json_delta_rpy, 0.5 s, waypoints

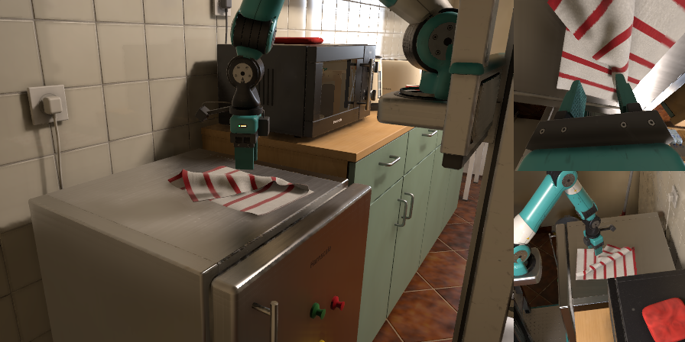R 556 59 87, 2 -4 -100, 47 -88 5, 49. Camera 41 748 339, 55 -78 -31, -82 -58 1

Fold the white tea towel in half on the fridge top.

{"arm": {"position": {"x": 73.2, "y": 69.6, "z": -23.6}, "rotation": {"roll": -0.1, "pitch": 0.1, "yaw": 24.7}}}
